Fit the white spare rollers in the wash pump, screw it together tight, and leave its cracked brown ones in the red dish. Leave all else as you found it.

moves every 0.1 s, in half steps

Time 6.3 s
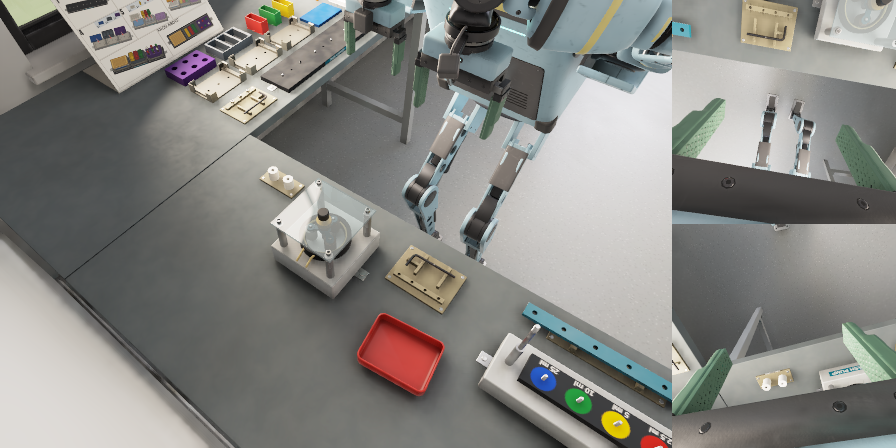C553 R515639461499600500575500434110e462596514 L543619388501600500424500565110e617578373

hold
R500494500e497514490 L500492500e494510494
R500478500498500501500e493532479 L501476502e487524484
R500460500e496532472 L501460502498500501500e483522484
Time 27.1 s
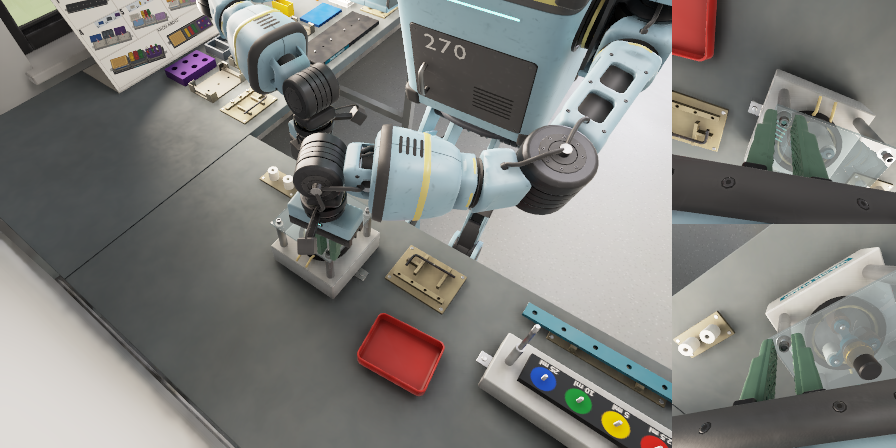C553 R486667402499600501548501412016e444597463 L493668359500600500418500557016e570614357

R500498500500612500500 L500498500500612500500
R500500500500612500500e500500500 L500500500500612500500
R500500500500612500500 L500500500500612500500
R500500500500614500500 L500500500500614500500e499488498
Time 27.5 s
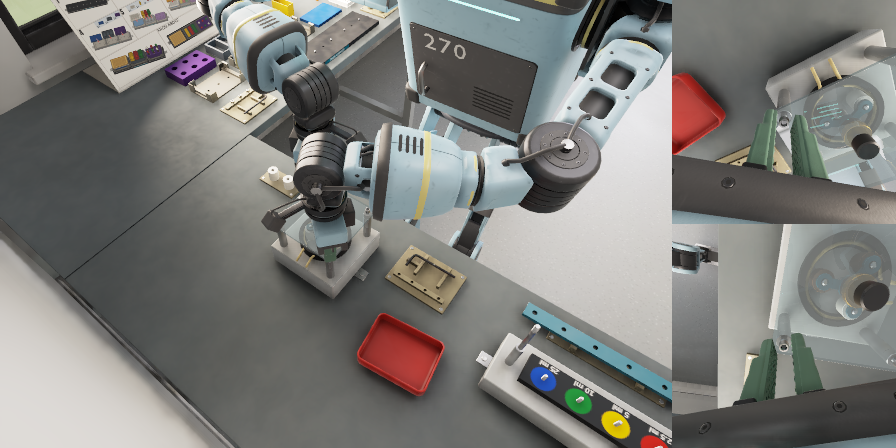C553 R486667402499600500465500406016e444597463 L493668359500600500490500599016e570613356

R500502500500612500500 L500500500500614500500
R500500500498612501500e500498500 L500500500500612500500
R500500500500612500500 L500500500500612500500
R500500500500612500500 L500498500500612500500
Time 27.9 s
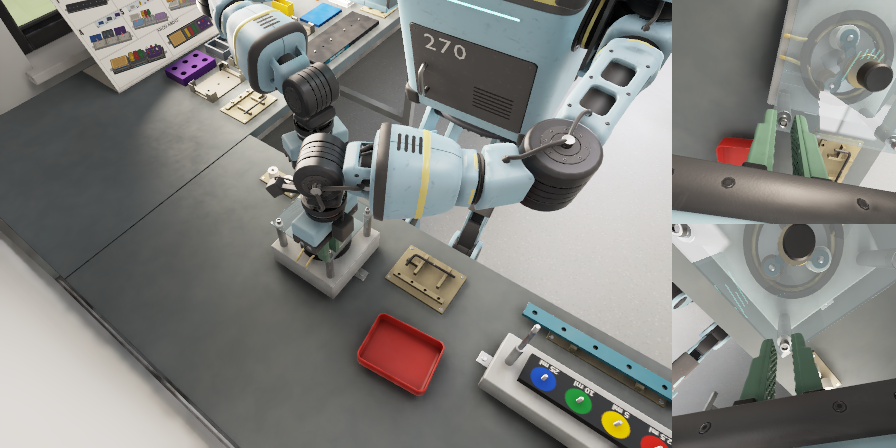C553 R486667402499600500406499465016e444597463 L493668359500600500569500573016e570612356

R500500500500614500500e500500500 L500500500500612500500e498490501
R500500500500612500500 L500500500500612500500
R500500500500612500500 L500500500500614500500
R501502502500614500500e498500501 L500502500500614500500
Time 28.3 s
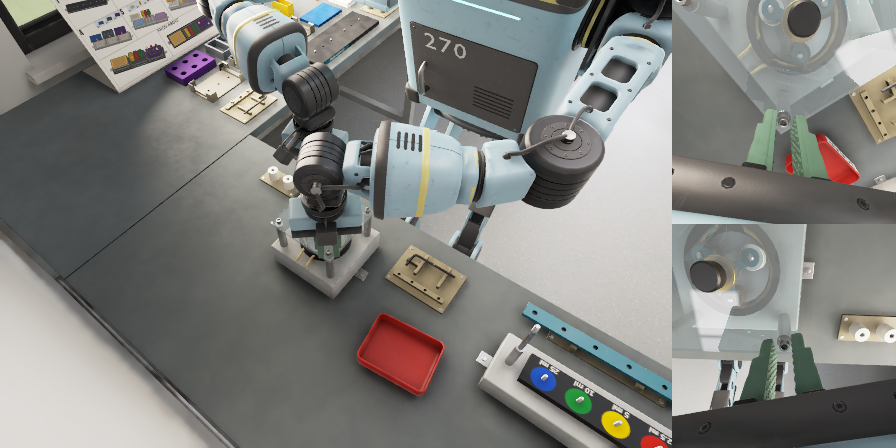C553 R486667402499600500412499548016e444598463 L493668359501600500600499495016e570610356

R500500500500612500500 L500500500500612500500e499492498
R500500500500612500500 L500500500500612500500
R500500500500612500500 L500500500500612500500
R500500500500612500500 L500500500500612500500
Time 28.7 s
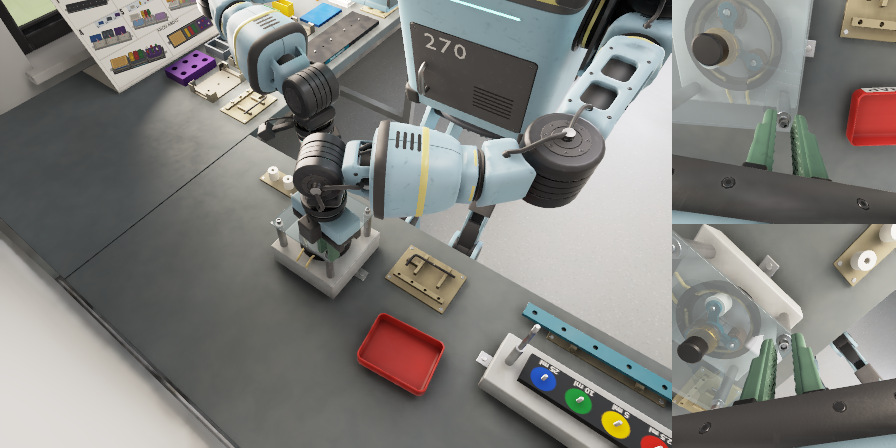C553 R486668402499600500479500598016e444598463 L493668359501600500562499422016e570609356

R500500500500602500484e500498500 L499500498500602500484e501492497
R500500500500560500500 L499500498500560500500
R500500500500520500500
L500500500500502500500
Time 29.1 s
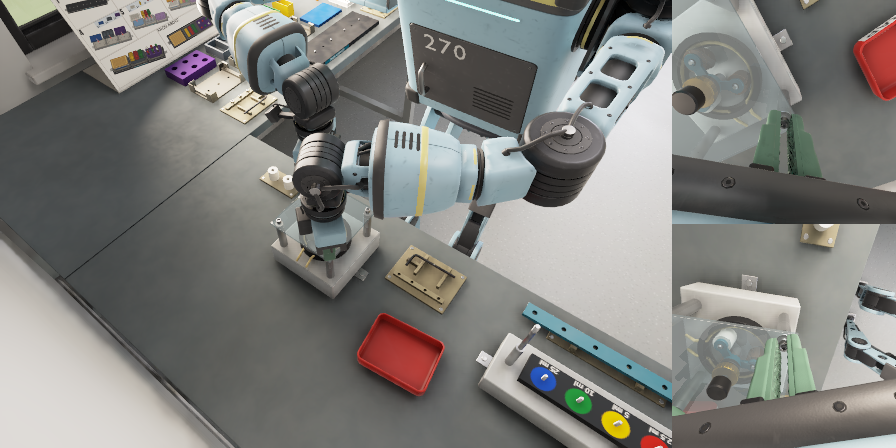C553 R486668402499600500527500596009e444598463 L493668359501600500519500402009e569608356

R500500500500488500500 L500500500500490500500
R500500500500448500500 L500500500500448500500
R500498500500408500500 L500500500500406500500
R500498500500390500500 L500500500500390500500
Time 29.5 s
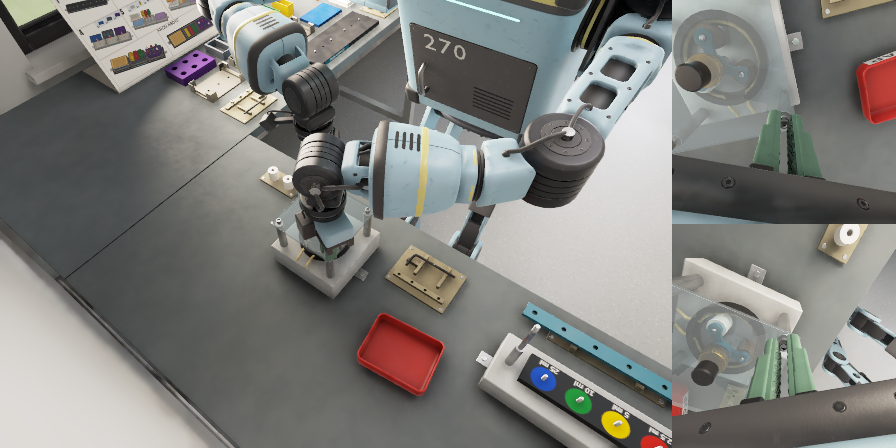C553 R486668402499600500490500600009e444598463 L493668359501600500553500415008e569609356

R500500500500388500500e502494499 L500500500500388500500e500500500
R500500500500388500500 L500500500500388500500
R500500500500388500500 L500500500500388500500
R500500500500386500500e500496500 L500500500500388500500
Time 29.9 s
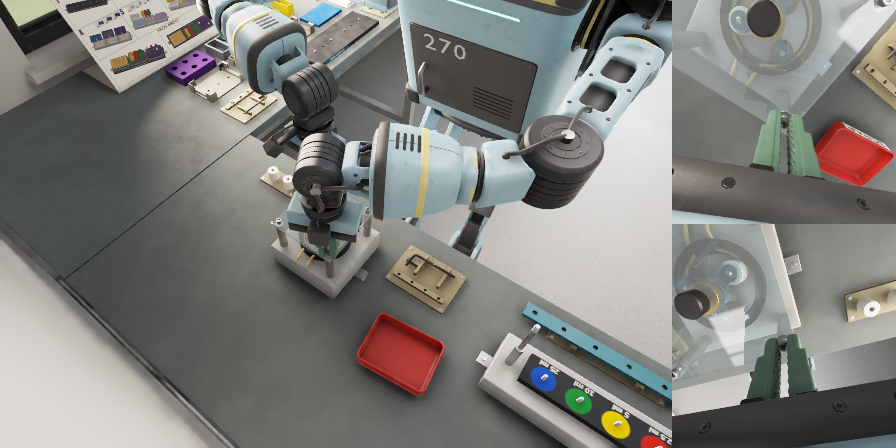C553 R486667402499600500418500558009e444598463 L493668359501600500599499485008e569610356

R500498500500386500500 L500500500500388500500
R500498500500388500500 L500500500500386500500e500498500
R500498500498388501500 L500500500500386500500
R502498499498388501500 L500500500499388498500
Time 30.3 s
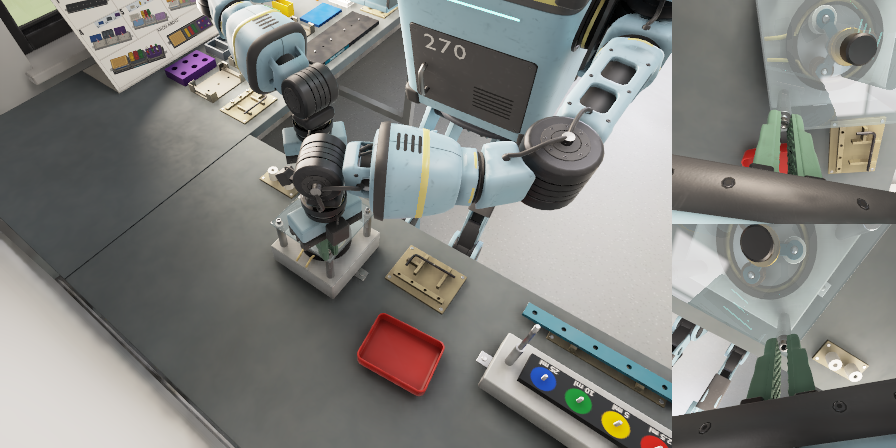C553 R486667402499600500403499476009e444598463 L493668359500600500576500565008e570611356

R502500499500388500500e501494497 L500500500499388498500
R502500499500388500500 L500500500500388500500
R502500499500388500500 L500500500501388502500e502502499
R502500499500386500500 L500500500500388500500
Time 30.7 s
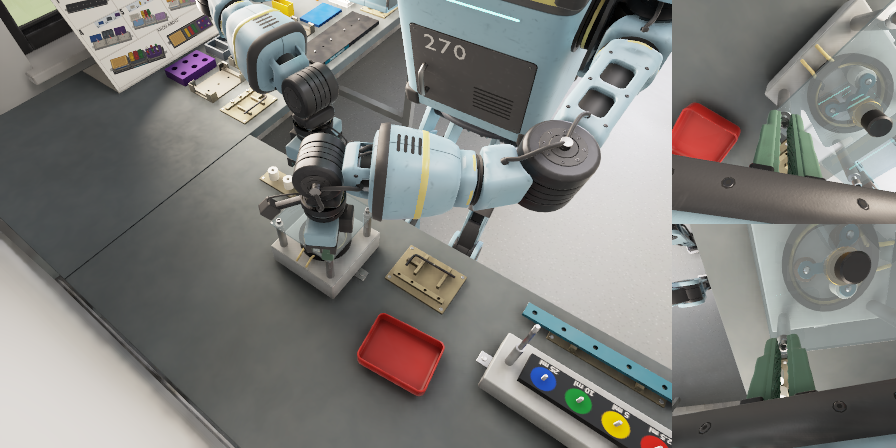C553 R486667402499600500455500411009e444597463 L493668359501600500501500600008e570612356

R502500499500386500500 L500500500500388500500
R503500501500388500500 L500500500500388500500
R503500501500388500500e501494497 L500500500500388500500e502506499
R503500501501388502500 L500500500500388500500
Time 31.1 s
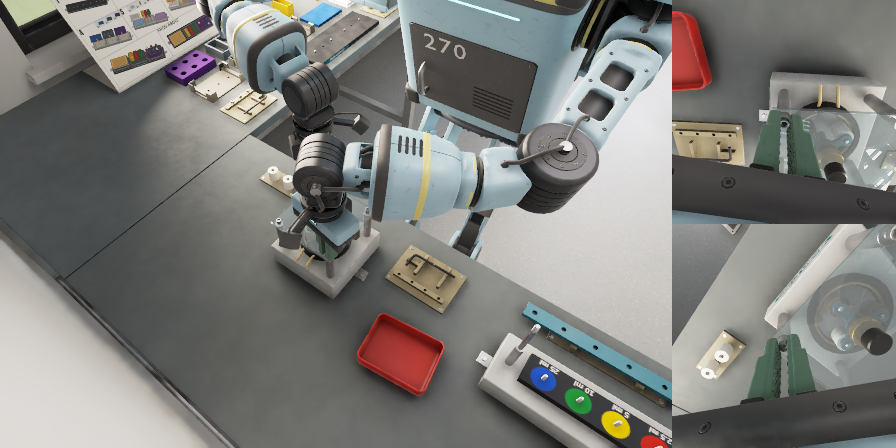C553 R486667402499600500538500408009e444597463 L493668359501600500425500566008e570614357

R503500501501388502500 L500500500500386500500
R501500502502388499500 L500500500498388501500e501506502
R501500502502386499500 L500500500498388501500
R501500502502386499500 L500500500500386500500
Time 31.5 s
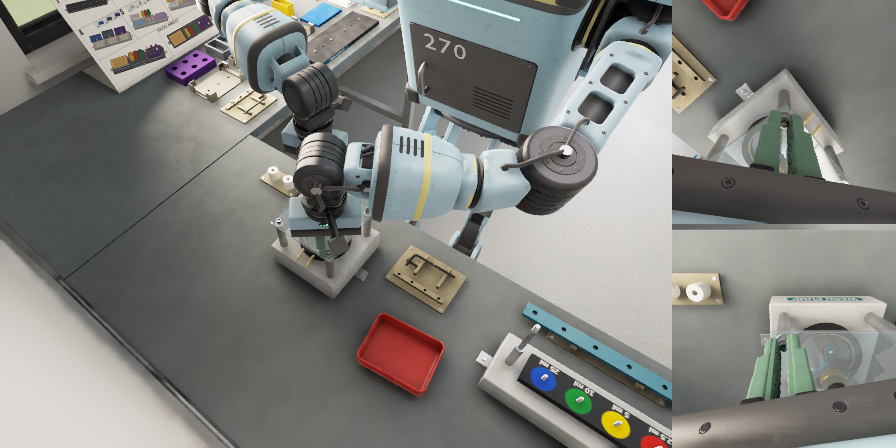C553 R486667402499600500595501468008e444597463 L493668359500600500401500487008e570616357

R501500502500388500500e501494497 L500500500500386500500e501508502
R501500502500394500500 L500500500500394500500
R501500502501430502500 L500500500500430500500
R501500502501474502500
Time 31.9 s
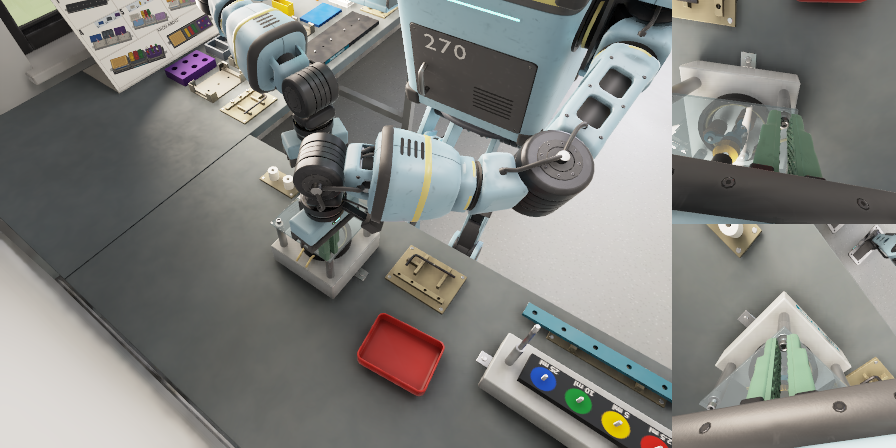C553 R486667402499600500592501539008e444596463 L493668359500600500435500424008e570617357

L500500500500496500500
hold
R501500502500502500510 L500500500500500500510
R501500502500502500508 L500500500500500500507
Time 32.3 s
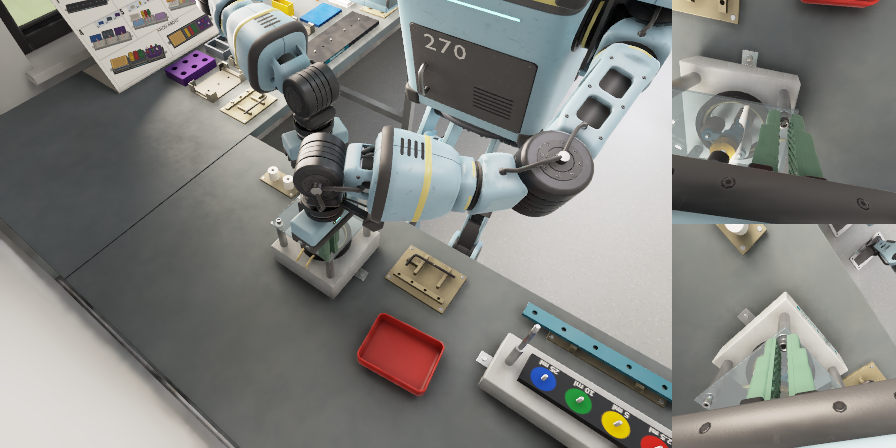C553 R486667402499600500591501541009e444596463 L493668359500600500436500423017e569617357

hold
hold
R499500498500506500500 L500500500500506500500
R499500498500542500500 L500500500500544500500
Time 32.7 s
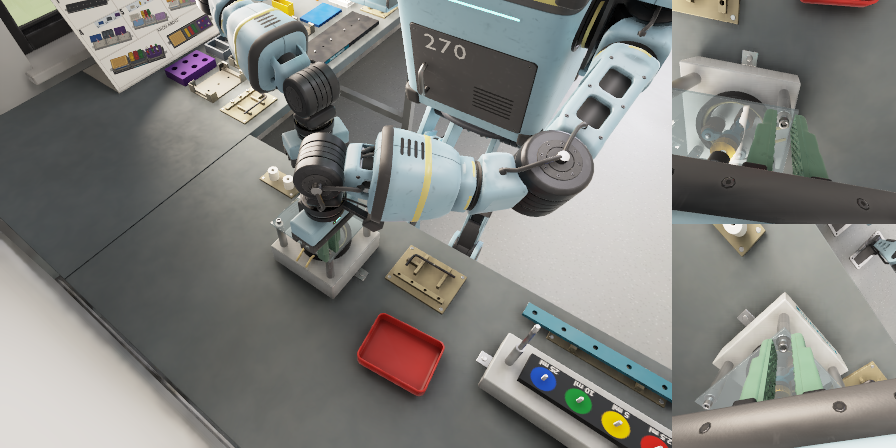C553 R486667402499600500592501539016e444596463 L493668359500600500435500424015e569617357

R500500500500586500500 L500500500500586500500
R500500500500608500500e500498500 L500500500500608500500e502486495
R500500500499612498500 L500500500500612500500
R500498500499612498500 L500498500500612500500
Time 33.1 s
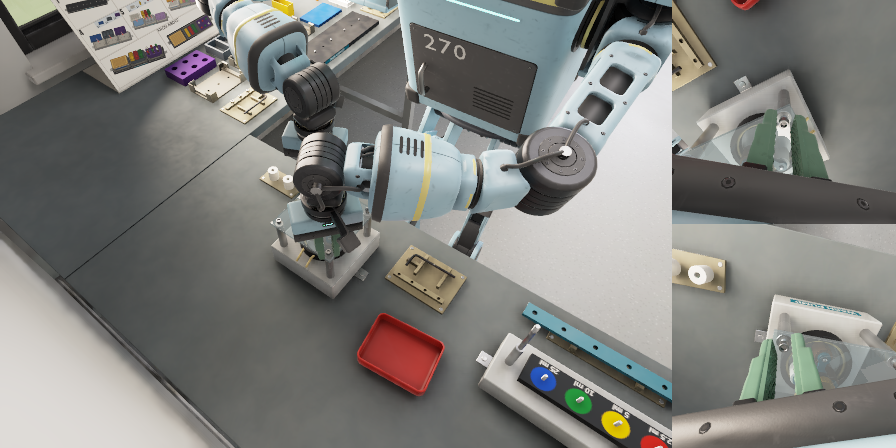C553 R486667402499600500594501467016e444596463 L493668359500600500401500488015e570615357

R500500500500612500500e500498500 L501500502500612500500
R500500500500612500500 L500500500500612500500
R500500500500614500500 L500500500500614500500e499488498
R500500500500612500500 L500500500502612499500
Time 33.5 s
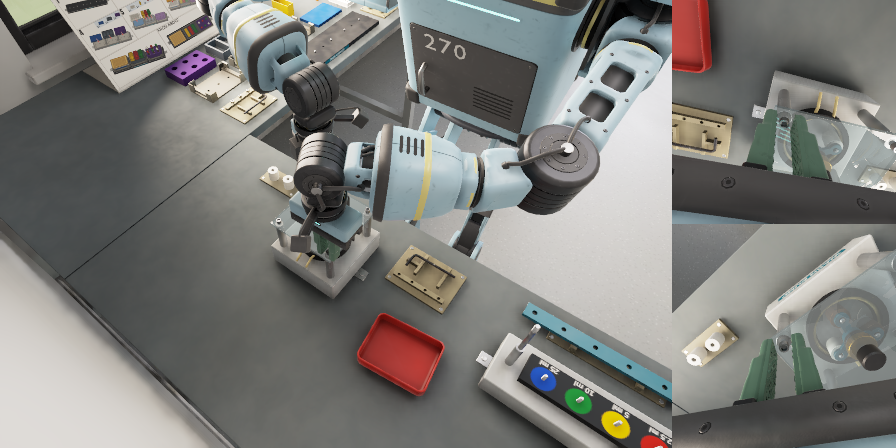C553 R486667402499600500536501407016e444597463 L493668359500600500426500567015e570614356

R500500500500612500500 L500498500500612500500
R500502500500614500500e500498500 L500502500500612500500
R500500500500614500500 L500500500500614500500
R500498500500612500500 L500500500500614500500e497488499
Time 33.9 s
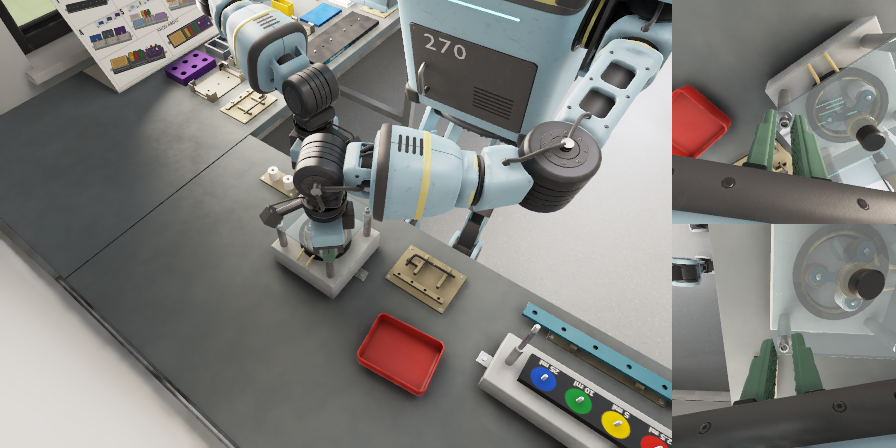C553 R486667402499600501453500412016e444597463 L493668359500600500503500600015e570613356

R500500500500612500500 L500500500500612500500
R500500500498612501500 L500498500500612500500
R500500500498612501500e499498503 L500500500500612500500
R500500500499614498500 L500500500500612500500
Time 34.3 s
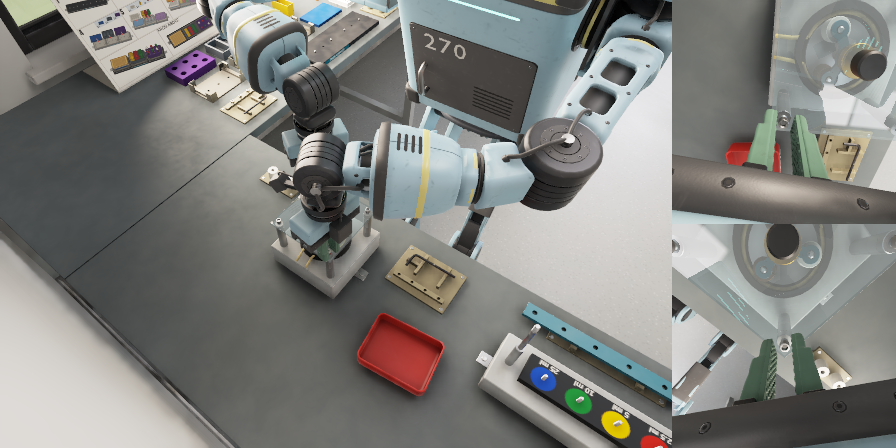C553 R486667402499600500403499477016e444597463 L493668359501600500577499563015e570611356

R500500500499614498500 L500500500500612500500
R500502500500612500500e499500498 L500502500500612500500e499492498
R500500500500612500500 L500500500500614500500
R500500500500612500500 L500500500500614500500
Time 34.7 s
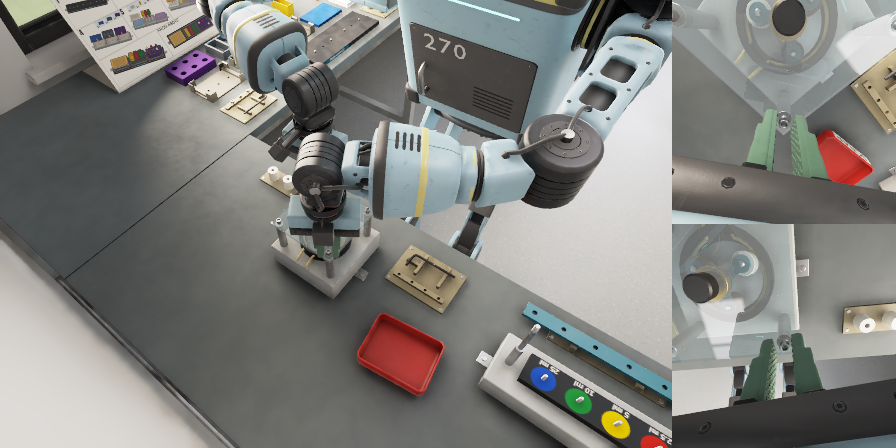C553 R486667402499600500419500559016e444597463 L493668359501600500598499483015e569610356

R500500500500612500500 L500500500500612500500
R500500500500612500500e502498499 L500500500500612500500e501492497
R500500500500612500500 L500500500500612500500
R500500500500612500484 L499498498500610500484
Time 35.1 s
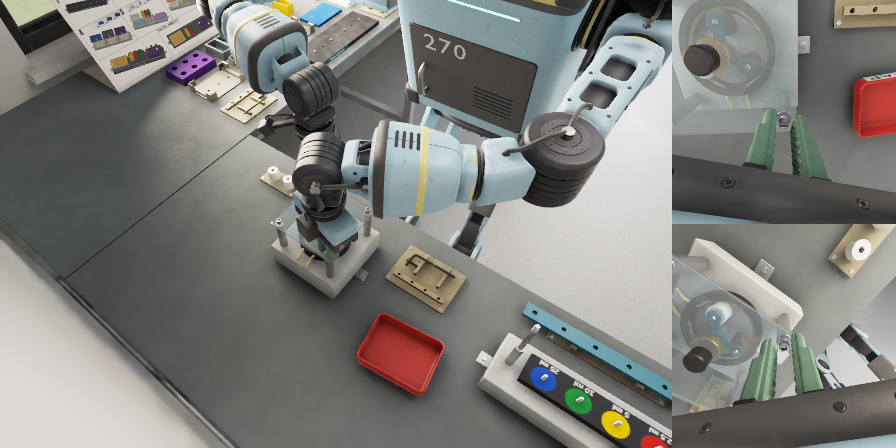C553 R486667402499600500492500600016e444598463 L493668359501600499551499414015e569609356

R500500500500578500500 L500500500500578500500
R500500500500532500500 L500500500501534502500
hold
L500500500500498500500
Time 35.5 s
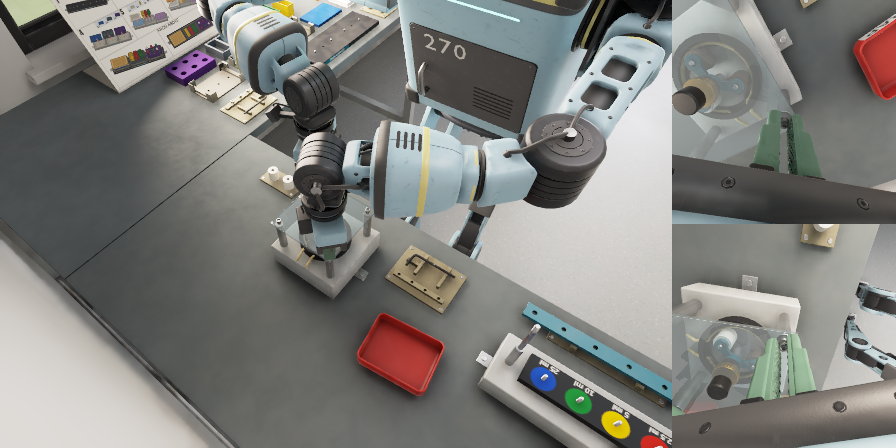C553 R486667402499600500527500596009e444599463 L493668359500600500518500402008e570609356

R500500500500466500500e500492500 L500500500500464500500e498494501
R500500500500420500500 L500500500500420500500
R500500500500394500500 L500500500500394500500
R500500500500388500500 L500500500500388500500
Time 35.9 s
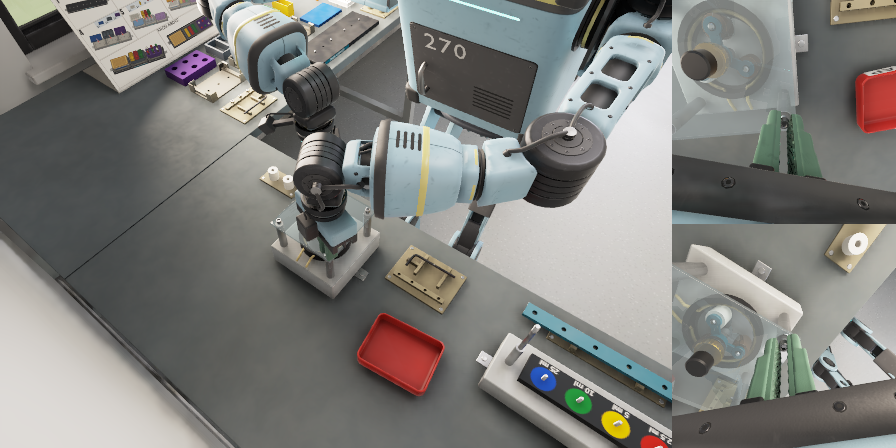C553 R486667402499600500477500597009e444598463 L493668359500600500564500423008e570609356

R500500500500388500500e500494500 L500500500500388500500e498500501
R500500500500388500500 L500500500500388500500
R500500500500388500500 L500500500500388500500
R500500500500388500500 L500500500500388500500
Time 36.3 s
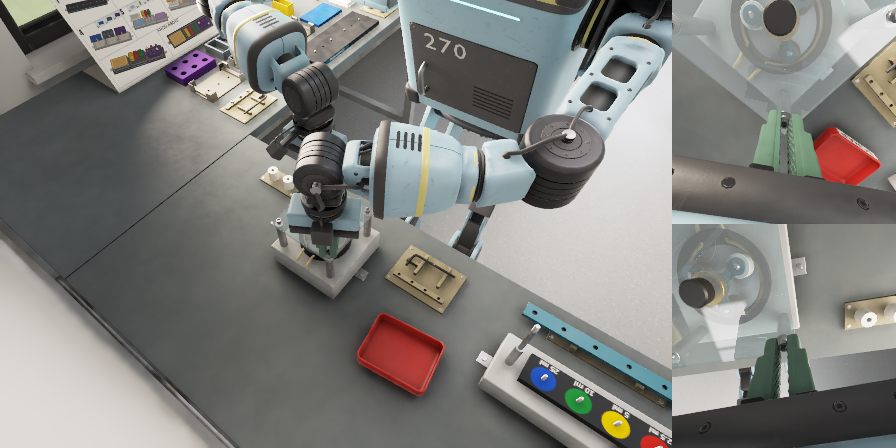C553 R486667402499600500412500547009e444598464 L493668359500600500600500497008e570610356

R500500500501386502500e501494497 L500500500500388500500e498502501
R500500500501388502500 L500500500500388500500
R502500499500388500500 L500500500500388500500
R502500499500388500500 L500500500500388500500e500502500
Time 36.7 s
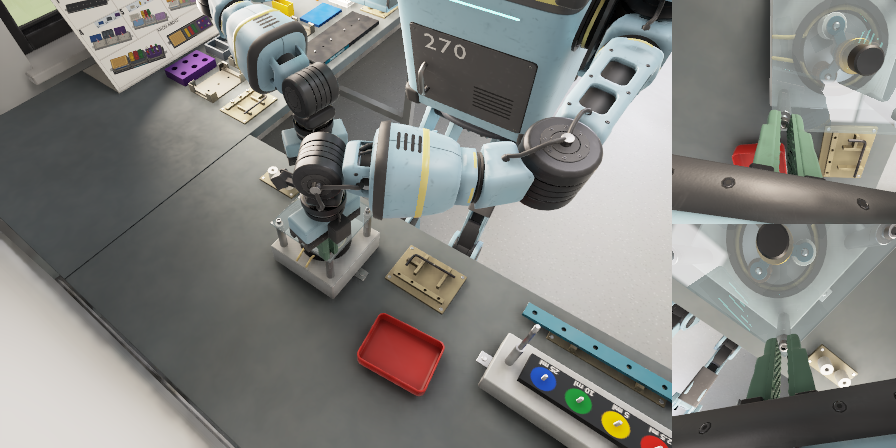C553 R486667402499600500407499463009e444597463 L493668359501600500567500574008e569611356

R502500499500388500500e501494497 L500500500500388500500
R502500499500386500500 L500500500500386500500
R502500499500386500500 L500500500500386500500
R502500499500388500500 L500500500500388500500e503504501
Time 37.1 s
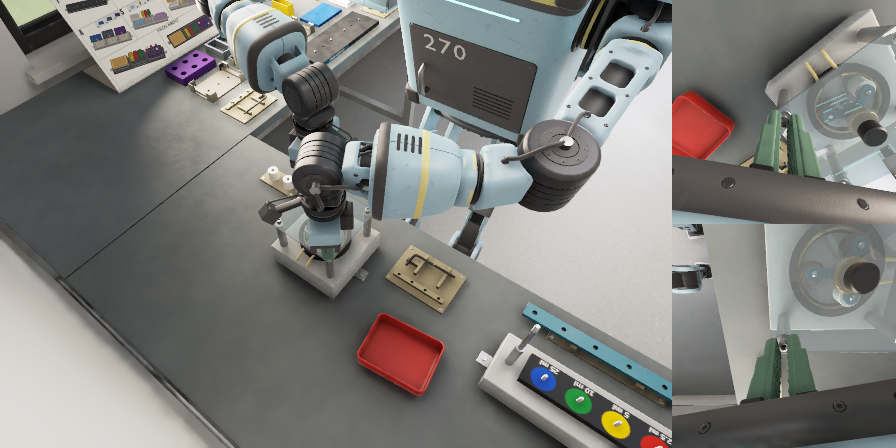C553 R486667402499600500467500406009e444597463 L493668359501600500488500599008e569612356

R502500499500388500500 L500500500501388502500
R503500501502388499500e500494500 L500500500500388500500
R503500501502388499500 L500500500500388500500
R503500501500388500500 L500500500500388500500
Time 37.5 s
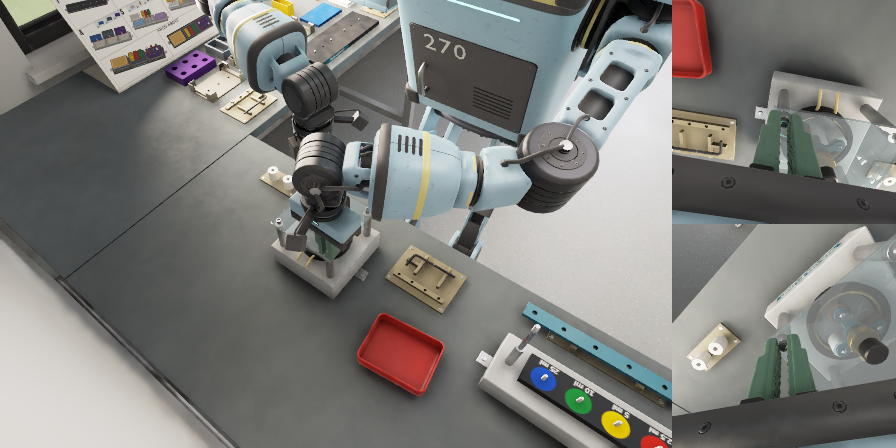C553 R486667402499600500549501413009e444596463 L493668359501600500417501556008e569614357

R503500501500386500500 L500500500500388500500e503506501
R501500502500386500500 L500500500500386500500
R501500502500388500500e503494496 L500500500500386500500
R501500502501388502500 L500500500498388501500
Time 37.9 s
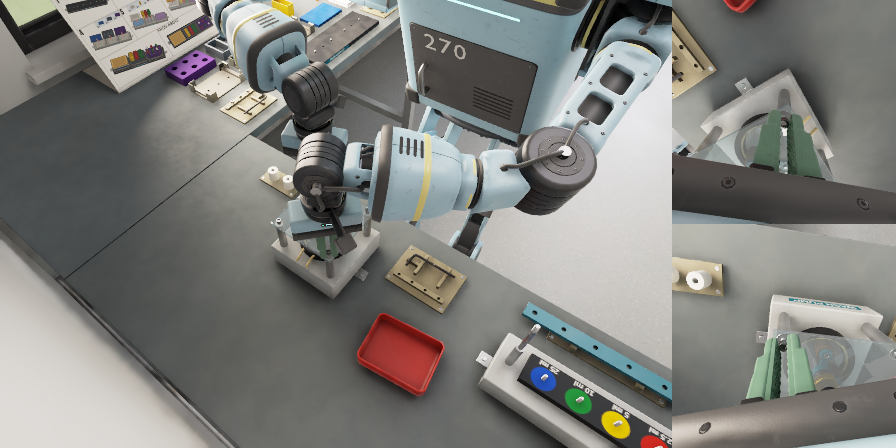C553 R486667402499600500598501481009e444596463 L493668359501600500404501473008e570616357

R501500502501388502500 L500500500498388501500e503506501
R501500502503412501500 L500500500500412500500
R501500502502458499500 L500500500500458500500
R501500502500490500500
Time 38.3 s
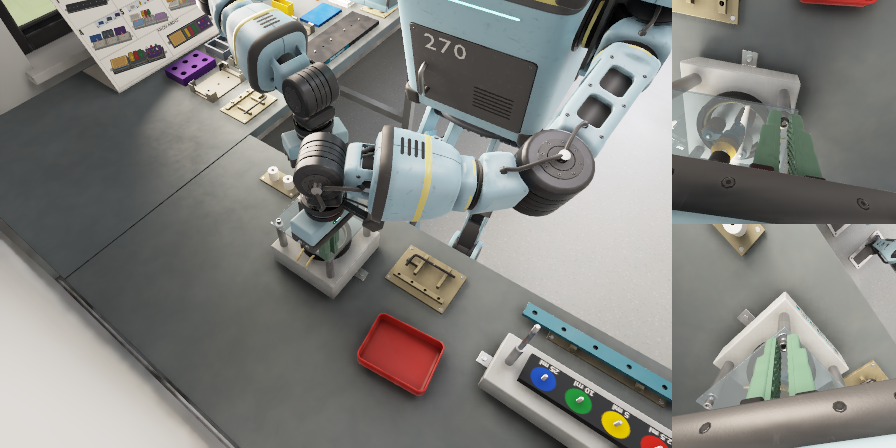C553 R486667402499600500592501540009e444596463 L493668359500600500436500423008e570617357

hold
hold
R501500502500500500510 L500500500500500500510
R501500502500500500508 L500500500500500500507
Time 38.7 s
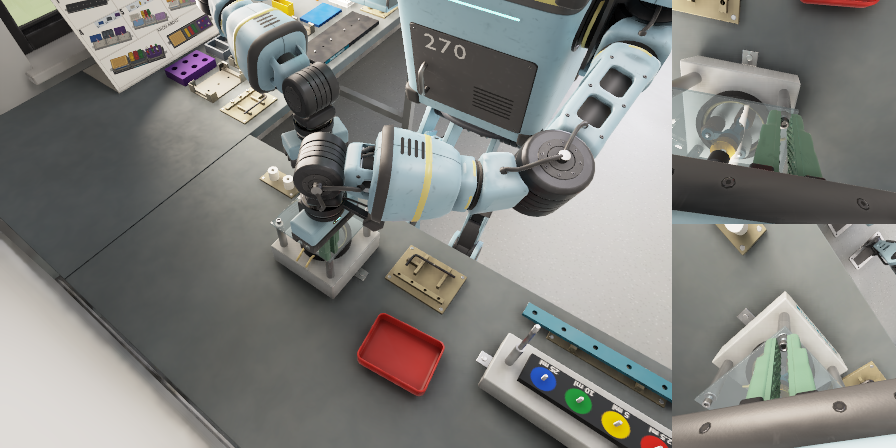C553 R486667402499600500591501541015e444596463 L493668359500600500436500423008e570617357

hold
hold
R499500498500526500500 L500500500500526500500
R499500498500572500500 L500500500500572500500
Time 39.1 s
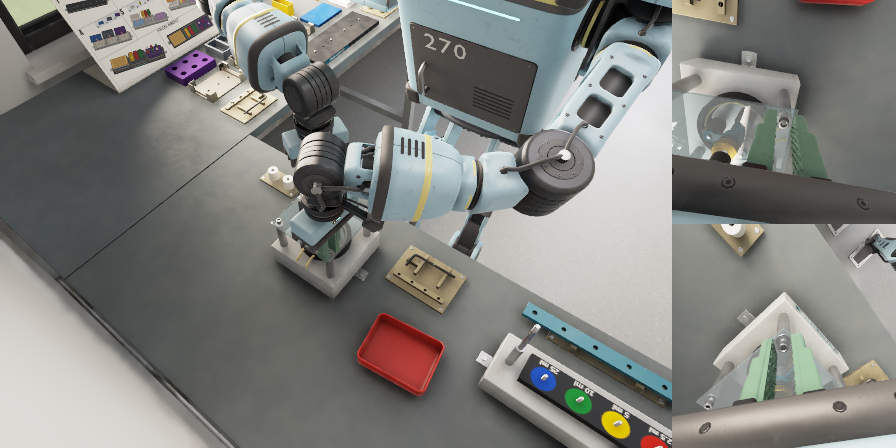C553 R486667402499600500594501534017e444596463 L493668359500600500430500428015e570617357

R500500500500602500500e502498499 L500500500500602500500e502488495
R500500500500612500500 L500500500500610500500
R500500500500612500500 L500500500500612500500
R500500500500612500500e500500500 L501500502500614500500
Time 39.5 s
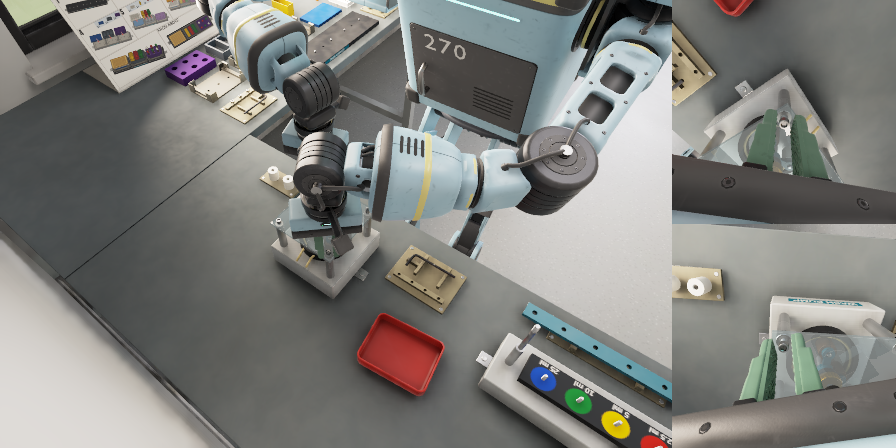C553 R486667402499600500589501455017e444597463 L493668359500600500400500501015e570615357

R500500500500612500500 L500500500500612500500
R500500500499614498500 L500500500500612500500e499488498
R500500500499614498500 L500500500500614500500
R500500500500612500500e500498500 L500498500500614500500
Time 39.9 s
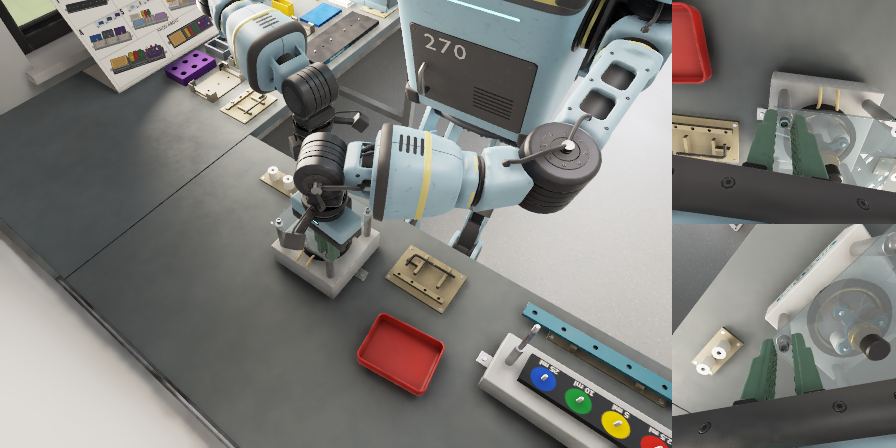C553 R486667402500600500524500403017e444597463 L493668359500600500435500576015e570613356

R500500500500612500500 L500502500500614500500
R500500500500612500500 L500500500500612500500
R500500500500614500500 L500500500500612500500e497490499
R500500500500612500500 L500500500499612498500
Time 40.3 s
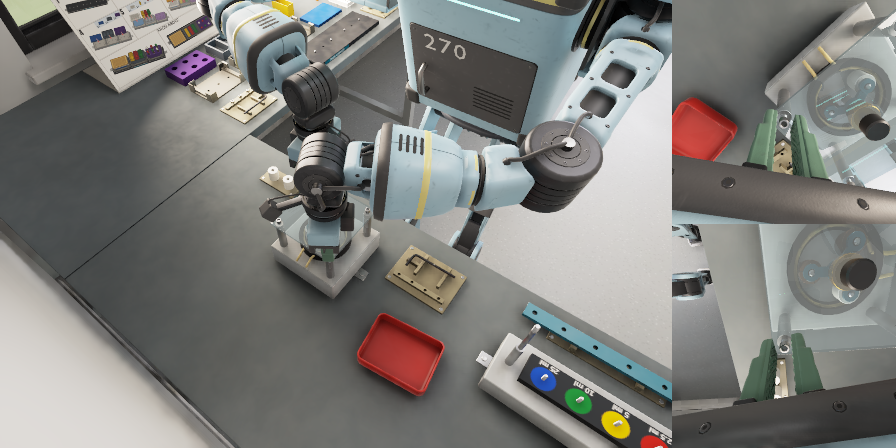C553 R486667402499600500442500418017e444597463 L493668359500600500516500599015e570612356

R500500500500612500500e500496500 L500500500500612500500
R500502500500614500500 L499500503500612500500
R500500500500612500500 L500500500500612500500
R500500500500612500500 L500500500500614500500e497490499
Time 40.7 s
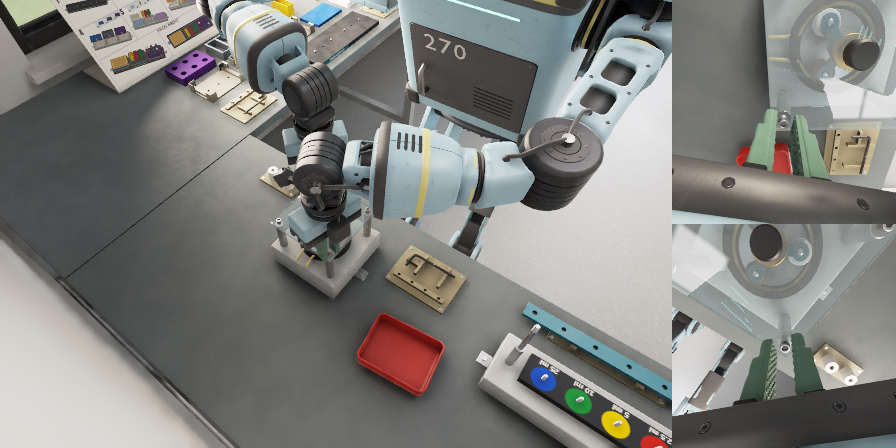C553 R486667402499600500400500490017e444597463 L493668359501600500585500553015e570611356

R500500500500612500500 L500500500500612500500
R500500500500614500500e500496500 L499500498500612500500
R500500500500614500500 L500500500500614500500
R500500500500612500500 L500500500500612500500
